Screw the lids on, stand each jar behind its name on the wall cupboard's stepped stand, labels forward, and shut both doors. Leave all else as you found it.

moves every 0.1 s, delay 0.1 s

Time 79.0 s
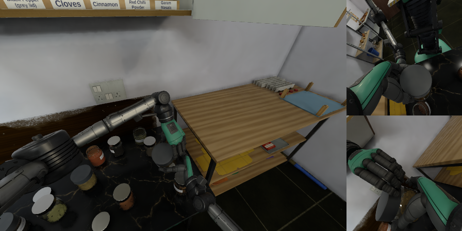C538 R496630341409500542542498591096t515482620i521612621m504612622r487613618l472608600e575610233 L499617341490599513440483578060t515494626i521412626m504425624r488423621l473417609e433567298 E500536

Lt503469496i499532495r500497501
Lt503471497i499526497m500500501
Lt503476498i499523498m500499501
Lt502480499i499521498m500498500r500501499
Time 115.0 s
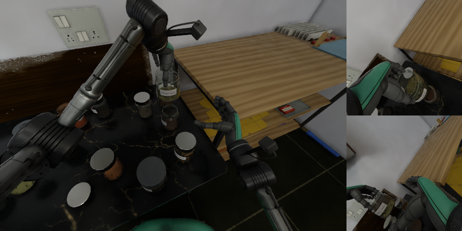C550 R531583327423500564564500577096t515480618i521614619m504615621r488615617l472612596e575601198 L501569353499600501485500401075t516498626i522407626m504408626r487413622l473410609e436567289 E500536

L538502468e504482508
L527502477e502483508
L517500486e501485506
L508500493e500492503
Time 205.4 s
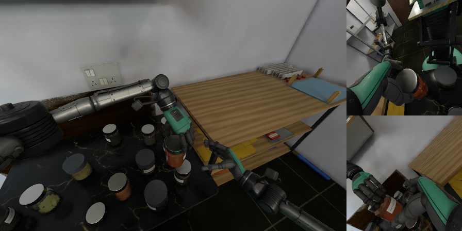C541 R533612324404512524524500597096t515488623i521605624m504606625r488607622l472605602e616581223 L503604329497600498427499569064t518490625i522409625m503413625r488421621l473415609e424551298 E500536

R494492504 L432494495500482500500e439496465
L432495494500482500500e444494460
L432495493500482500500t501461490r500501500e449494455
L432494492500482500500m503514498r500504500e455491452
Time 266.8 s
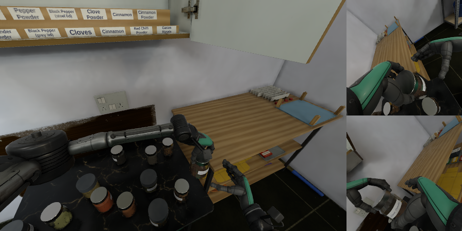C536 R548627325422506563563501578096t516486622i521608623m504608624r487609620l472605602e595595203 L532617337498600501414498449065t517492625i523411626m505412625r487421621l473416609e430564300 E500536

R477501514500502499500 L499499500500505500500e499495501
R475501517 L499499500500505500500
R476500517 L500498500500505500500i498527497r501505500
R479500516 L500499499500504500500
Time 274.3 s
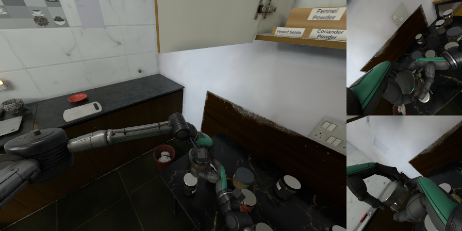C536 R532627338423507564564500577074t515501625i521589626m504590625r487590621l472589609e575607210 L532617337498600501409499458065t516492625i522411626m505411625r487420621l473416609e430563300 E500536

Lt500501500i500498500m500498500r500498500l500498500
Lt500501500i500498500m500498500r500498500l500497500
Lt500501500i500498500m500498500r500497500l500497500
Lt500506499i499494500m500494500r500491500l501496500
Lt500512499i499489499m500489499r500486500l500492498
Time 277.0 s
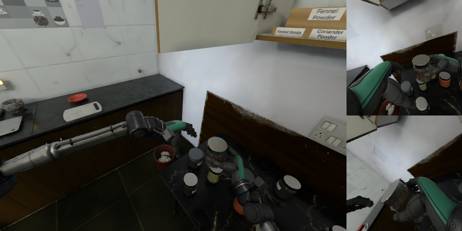C536 R548610340430506571571497571074t515501625i521590626m504590625r487591621l472589609e572606206 L514600338543590496442525423090t515506624i521401625m504400625r488400622l472401605e402567284 E500536

R549448505503509499500 L459516497488480473500
R548448504503510499500 L459519496488481472500
R547448503503510499500e498507516 L458521496487482471500
R547448501503511499500e514504516 L457522495486483471500
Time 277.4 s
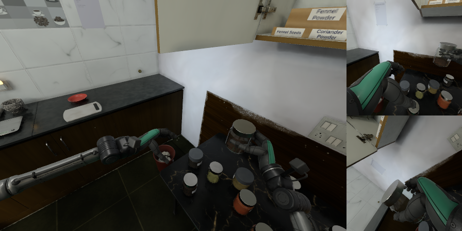C536 R569589343439505579579493561074t515501625i521590626m504590625r487590621l472589609e566608208 L498605338575566500477525406090t515506624i521401625m504400625r488400622l472401605e389572264 E500536

R548447500503511499500e525501517 L458521495487484471500
R548446499503512499500e523500520 L462520495489486473500
R547446497504513500500e516502526 L467518495491488477500
R545446495504514500500e509504532 L475513496493491482500
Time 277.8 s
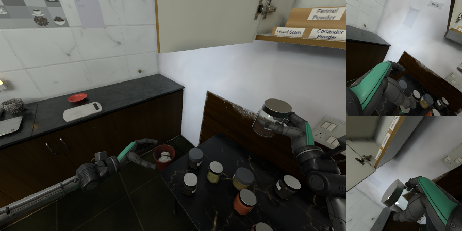C536 R589568343452503588587490548074t515501625i521590626m504590625r487590621l472589609e575609216 L482612336594532510507510401090t515506624i521401625m504400625r488400622l472401605e384575247 E500536

R544447493503514500500 L483509498495495488500
R543446491503514501500 L492503500498498494500
R542446488504515501500 L498501500499499498500
R541446483504515501500e517492540
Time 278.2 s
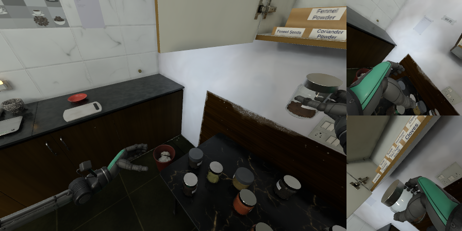C536 R609546340470499595595488530074t515501625i521590626m504590625r487590621l472589609e580609230 L474615335597515517517500401090t515506624i521401625m504400625r488400622l472401605e384575244 E500536

R539445479503515502500m501487500l499500500e524488537 L500500499
R537446475503515502500e527483536
R536446473503516502500e529480534
R535448470503516502500e531474531
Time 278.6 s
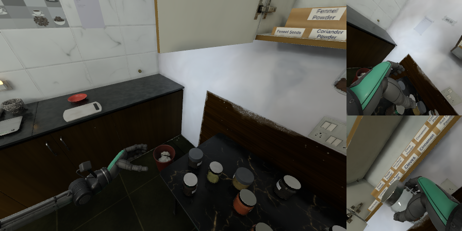C536 R626523332491494599599490509074t515501625i521589626m504590626r487590621l472588610e589604245 L474615335597515517517500402090t515506624i521401625m504400625r488400622l472401605e384575244 E500536

R535448468503515502500e533470526
R535449466503514502500e534466521
R535450465504514502500e535462516
R536451464504514503500e534460511
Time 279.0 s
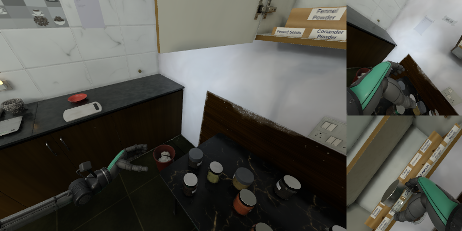C536 R641502320512490599599493487074t515501625i521589626m504590626r487590621l472588610e603592256 L474615335597515517517500402090t515506624i521401625m504400625r488400622l472401605e384575244 E500536

R537453466503513503500e532458505
R540455470502512502500e529458500
R542460477502511502500e525462496
R544468487502509501500e520467494
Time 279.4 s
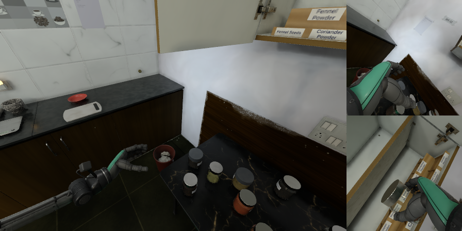C536 R658483306530487594595497469074t515501625i521589626m504590626r487590621l472588610e616575259 L474615335597515517517500401090t515506624i521401625m504400625r488400622l472401605e384575244 E500536

R544475499502507501500
R544485512
R542492521501502500500
R537497525
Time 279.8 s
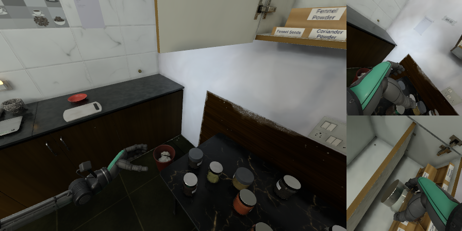C536 R677472304540485591592500460074t515501625i521589626m504590626r487590621l472588610e623563257 L474615335597515517517500401090t515506624i521401625m504400625r488400622l472401605e384575244 E500536

R530499523
R521500518e504491496
R513500512
R505501507
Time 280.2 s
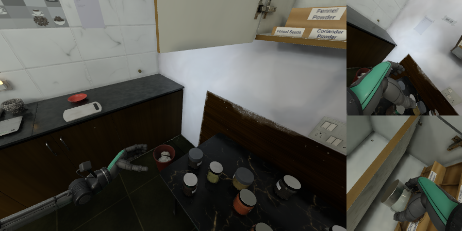C536 R690471312541485590591500459074t515501625i521589626m504590626r487591621l472588610e625557256 L474615335597515517517500401090t515506624i521401625m504400625r488400622l472401605e383575243 E500536

hold
hold
R499499501
hold
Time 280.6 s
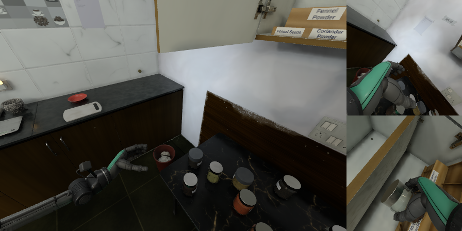C536 R692471314540485590591500459074t515501625i521589626m504590626r487590621l472588610e625557255 L474615335597515517517500401090t515506624i521401625m504400625r488400622l472401605e384575244 E500536

hold
R500500504499501500500
R500500510
R502500520498501501500
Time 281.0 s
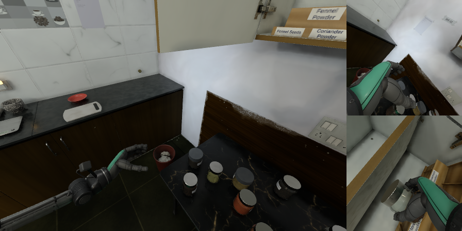C536 R692471314541485590591500459074t515501625i521589626m504590626r487591621l472588610e625556256 L474615335597515517517500401090t515506624i521401625m504400625r488400622l472401605e384575244 E500536

R505501529
R510501534498500501500
R514501536499500501500
R517500535
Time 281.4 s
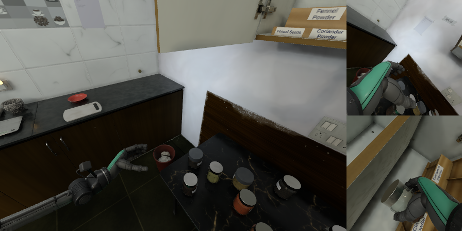C536 R694472326542488590591500458074t515501625i521589626m504590626r487590621l472588610e626551256 L474615335597515517517500402090t515506624i521401625m504400625r488400622l472401605e384575244 E500536

R517501536
R514502533498500501500
R511504529496500502500
R508506521493500503500
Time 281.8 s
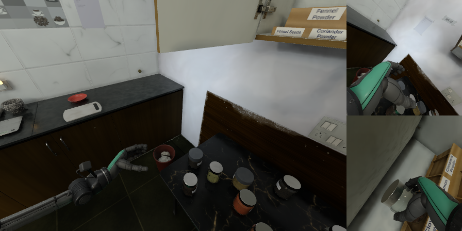C536 R701473340542490590591500458074t515501625i521589626m504590626r487591621l472588610e623543265 L474615335597515517517500402090t515506624i521401625m504400625r488400622l472401605e383575244 E500535

R505509514491500504500
R502509507491500504500
R501507504493500503500
R500504502496500502500
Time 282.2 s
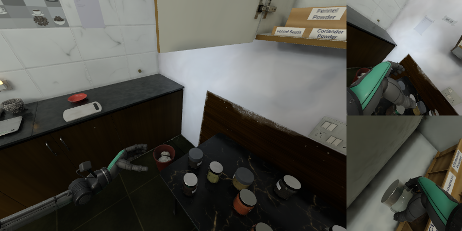C536 R704477347542502591591500458074t515501625i521589626m504590626r487591621l472588610e620538270 L474615335597515517517500401090t515506624i521401625m504400625r488400622l472401605e384575243 E500536

hold
R499499500
Rt502545493
hold
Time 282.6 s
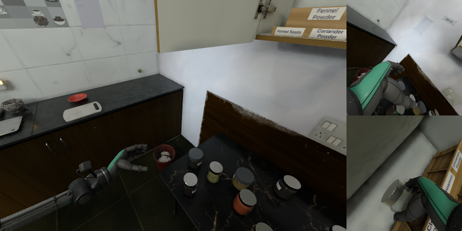C536 R704479347542506590591500458074t515501625i521589626m504590626r487590621l472588610e620537271 L474615335597515517517500401090t515506624i521401625m504400625r488400622l472401605e384575243 E500536

R499500499
R500502499
R500504499
R500504499
R499504499
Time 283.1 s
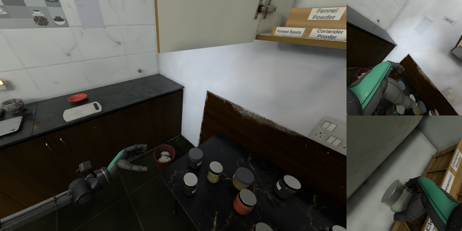C536 R704480347542506591591500458074t515501625i521589626m504590626r487590621l472588610e620538271 L474615335597515517517500401090t515506624i521401625m504400625r488400622l472401605e384575244 E500536

R499504498
R499499499
hold
R501498500
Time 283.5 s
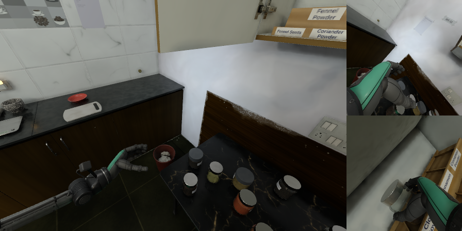C536 R704481347542506591591499458074t516501625i521589626m505590626r487590621l472588610e621539270 L474615335597515517517500401090t515506624i521401625m504400625r488400622l472401605e384575244 E500536

Rl501500500
hold
hold
Rt501539496i499479499m500489499r501493500
Rt500517500i500491500m500496500r500497500
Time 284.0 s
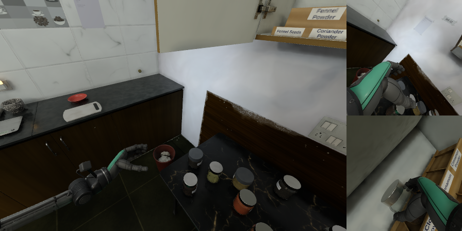C536 R705480347542506590591500458074t516501625i521589626m504590626r487590621l473588610e620538270 L474615335597515517517500401090t515506624i521401625m504400625r488400622l472401605e384575244 E500536

R499499499t500499500i501500500m500501500r500501500
Rt500499500i500501500l500501500
Rt501499500i500502500m500502500r500502500l500502499
Rt501500500i500502500m500502500r500503500l500503499
Rt501497500i500505500m500505500r500505500l499506498
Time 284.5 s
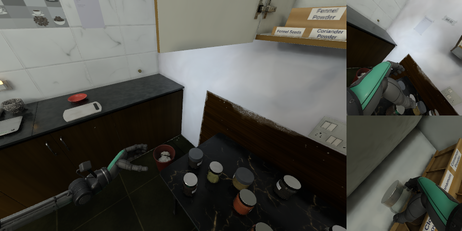C536 R704480347542506590591500458079t515497624i521591626m504591626r487592621l473588610e620539270 L474615335597515517517500401090t515506624i521401625m504400625r488400622l472401605e384575244 E500536

Rt500494500i500507500m500508500r500508500l499512495
Rt500495500i500506500l500509496
Rt500499500m500504499l500506497
Rt500502500i500501500r501501500
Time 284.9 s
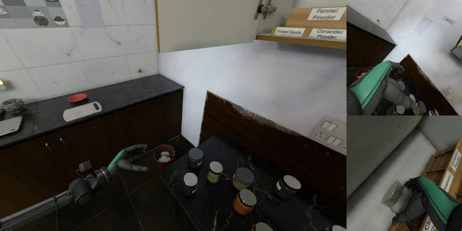C536 R704480347542506590591500458091t515492624i521598626m504598626r487599622l472596607e621539270 L474615335597515517517500401090t515506624i521401625m504400625r488400622l472401605e384575244 E500536

hold
hold
hold
R499500499
R498500496
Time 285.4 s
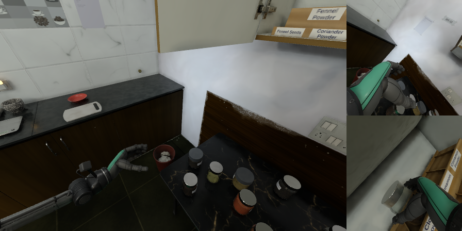C536 R704480347542506590591500458092t515494624i521600626m504601625r488601622l473597606e621539270 L474615335597515517517500401090t515506624i521401625m504400625r488400622l472401605e384575244 E500536

R497499492
R493498485
R489498478
R483498470
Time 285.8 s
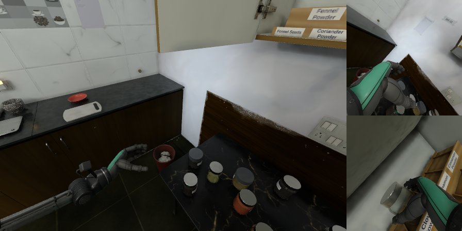C536 R703480344542506590591500458092t515494624i521600626m504601625r488601622l473597606e622541268 L474615335597515517517500401090t515506624i521401625m504400625r488400622l472401605e384575243 E500536

R477498465
R469498463
R463499462
R458501461
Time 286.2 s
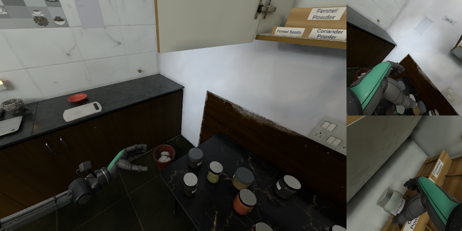C536 R694480330542506590590500457092t515494624i521600626m504601625r488601622l473597606e626548256 L474615335597515517517500401090t515506624i521401625m504400625r488400622l472401605e384575244 E500536

R456504461499499500500
R457510463498499500500
R458517467496499500500
R461527475492498500500
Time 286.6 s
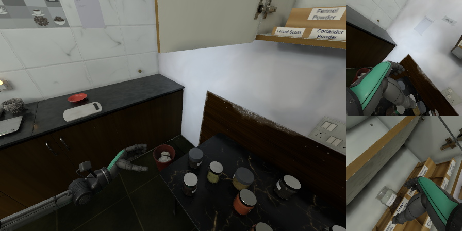C536 R676481314542506591591499458092t515494624i521600626m504601625r488601622l473597606e625560255 L474615335597515517517500401090t515506624i521401625m504400625r488400622l472401605e384575244 E500536

R464537483489496500500e488531498
R469547492486495500500e485534494
R473554499483494500500e483536492
R478558504482493500500e480536490
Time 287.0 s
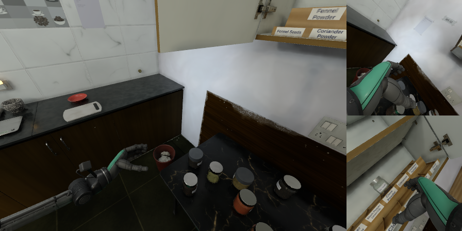C536 R661496306538518591592493463092t515494624i521600626m504601625r488601622l473597606e619573254 L474615335597515517517500401090t515506624i521401625m504400625r488400622l472401605e384575244 E500536

R482560508481493500500e479535487
R486559511481492500500e480532483
R490560514481491500500e480528481
R495560517481490499500e482525479
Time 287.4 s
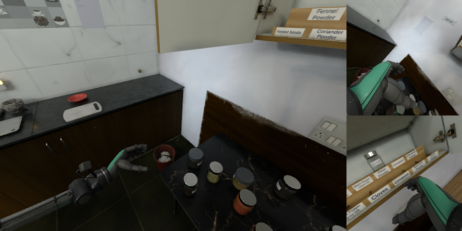C536 R653521309530541586595484475092t515494624i521600626m504601625r488601622l473597606e611587249 L474615335597515517517500401090t515506624i521401625m504400625r488400622l472401605e384575244 E500536

R498559519481490499500e484519478
R501560521481489499500e487514478
R503559521481489499500e490510480
R505560522481488499500e494507481
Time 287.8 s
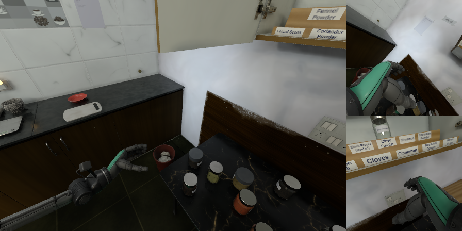C536 R651547316518563575598479494092t515494624i521600626m504601625r488601622l473597606e604596240 L474615335597515517517500401090t515506624i521401625m504400625r488400622l472401605e384575244 E500536

R506559522482488498500e497504484
R507559522483487498500e499501486
R507560521483487498500e502499489
R507559520484486498500e504496491
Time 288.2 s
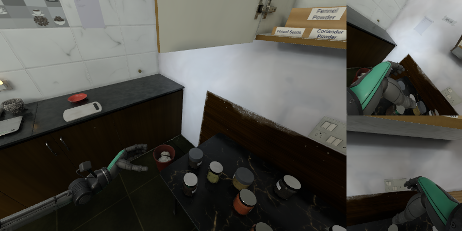C536 R653573324508581559596478517092t515494624i521600626m504601625r488601622l473597606e602598233 L474615335597515517517500401090t515506624i521401625m504400625r488400622l472401605e384575244 E500536

R507560520484486498500e506495495
R507560519485486498500e508493499
R507561519485486497500
R507561517485486497500
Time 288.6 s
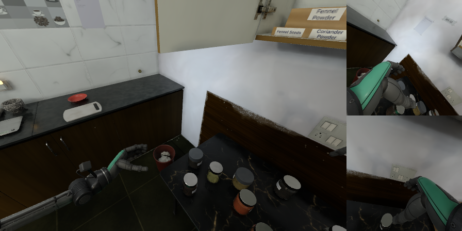C536 R655599331500592539590482541092t515494624i521600626m504601625r488601622l473597606e605596231 L474615335597515517517500401090t515506624i521401625m504400625r488400622l472401605e384575244 E500536

R507561517485485497500
R507562516486485497500
R506561515487485497500
R505556512488486497500
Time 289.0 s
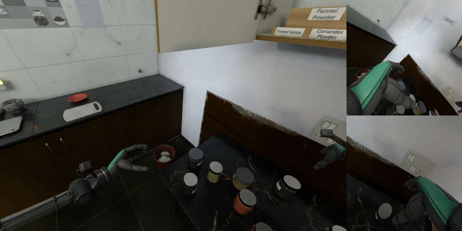C536 R658625337497598518578491562092t515494624i521600626m504601625r488601622l473597606e608593235 L474615335597515517517500402090t515506624i521401625m504400625r488400622l472401605e384575244 E500536

R505548510489488497500
R504535508492491497500
R502523506495494498500
R501512503
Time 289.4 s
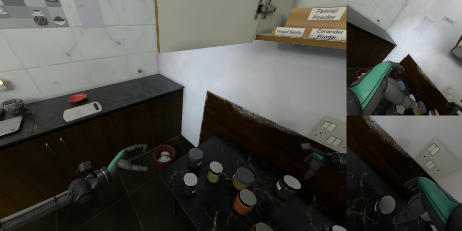C536 R659646340499600502566500576092t515494624i521600626m504601625r488601622l473597606e609590244 L474615335597515517517500402090t515506624i521401625m504400625r488400622l472401605e384575244 E500536

R500504501500499499500
hold
hold
hold
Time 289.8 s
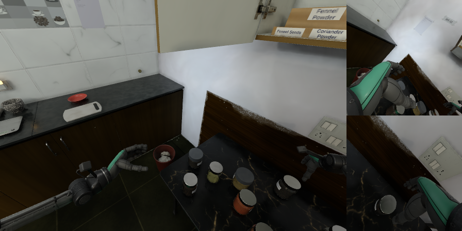C536 R660649341500600500563500577092t515494624i521600626m504601625r488601622l473597606e609590246 L474615335597515517517500401090t515506624i521401625m504400625r488400622l472401605e384575244 E500536

R500504500e500504500 L500504500e500504500
R500512500e499513501 L500512500e500513500
R500521500e497523502 L500521500e500521500
R500525500e496528503 L500526500e500525500
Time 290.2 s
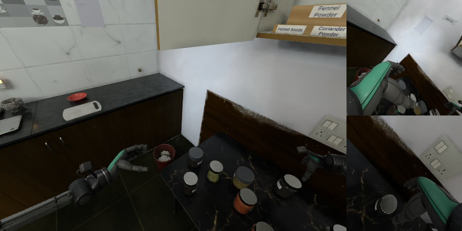C537 R660650341500600500563500577092t515494624i521600626m504601625r488601622l473597606e608590246 L474616335597515517517500401090t515506624i521401625m504400625r488400622l472401605e384574243 E500536

R501525500e496527503 L500526501e500525500
R500522500e498525502 L500522500e500523500
R500515500e499524500 L500515500e498520499
R500506500e500518500 Le497513498
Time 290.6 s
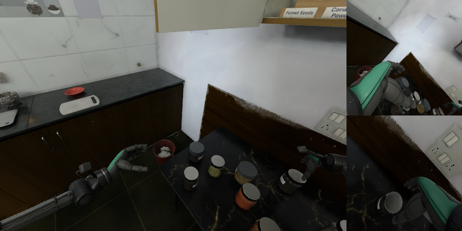C538 R659651338500600500563500577092t515494624i521600626m504601625r488601622l473597606e607591244 L474616332597515517517500401090t515506624i521401625m504400625r488400622l472401605e384575241 E500536

Re500509500
hold
hold
hold
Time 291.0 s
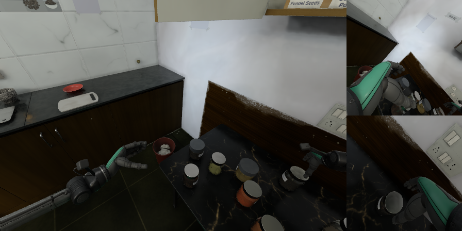C538 R660648338500600500563500577092t515494624i521600626m504601625r488601622l473597606e607592243 L474613332597515517517500401090t515506624i521401625m504400625r488400622l472401605e383575240 E500536

R501506501t500499500i500501500m500501500r500501500l499504498
R501512501t500496499i500504499m500504500r500504500l499506497
R501520501500500501500
R502526502
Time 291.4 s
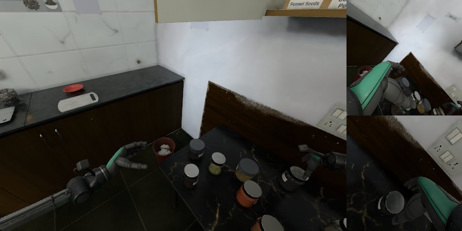C538 R660651338500600500563500577096t515491624i521602625m504603625r488604622l472601604e606592244 L474614332597515517517500402090t515506624i521401625m504400625r488400622l472401605e383575240 E500536

R501528501t500499500
R500524500
R500516500
R500509500
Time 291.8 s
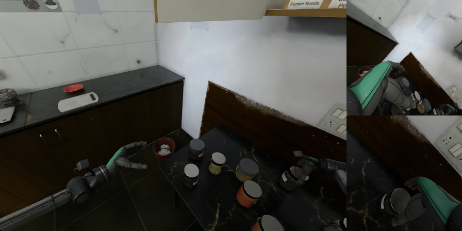C538 R660661338499600500563501577096t515489623i521604625m504604625r488605622l472603603e604593248 L474614332597515517517500402090t515506624i521401625m504400625r488400622l472401605e383575240 E500536

R500505500
hold
R500500500
hold
Rt500506501i500495501m500497500r500497500l500498501
Rt500511501i500489501m500491500r500492500l500494503
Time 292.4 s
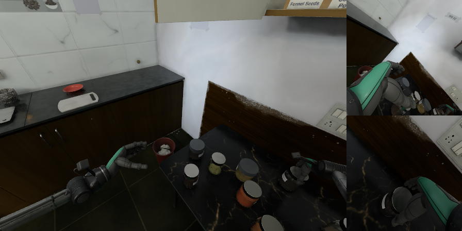C538 R660663338500600500563500577096t515490624i521604625m504604625r488605622l472603603e603593249 L474614332597515517517500402090t515506624i521401625m504400625r488400622l472401605e383575240 E500536

Rt500514500i500487500m500487500r500488500l500493503
Rt500511500i500489500m500488500r500488500l500496502
Rt500511500i500490500m500488500r500488500
Rt500498500i500499500m500488500r500488500l500496502
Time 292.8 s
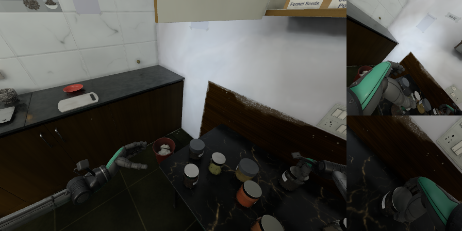C538 R660663338500600500563500577073t515503624i521589625m504591625r488592622l472597606e603593249 L474614332597515517517500402090t515506624i521401625m504400625r488400622l472401605e383575240 E500536

Rt501519499i500492500m500499500r500496500l501491503
Rt502539494i499484499m500497499l501491502
Rt503552488i499477498m500493499
Rt504547488i499474497m500488498
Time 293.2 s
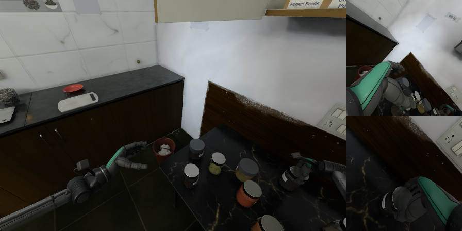C538 R660663338500600500563500577068t515506624i521589625m504588625r488584622l473588609e603593249 L474614332597515517517500402090t515506624i521401625m504400625r488400622l472401605e383575240 E500536

Ri499469496m501484498r500498500l500498500
Rt505545488
Rr500499500
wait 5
R500494501 L500506497500496499500t500505499i500496500m500495500r500494500l500496498
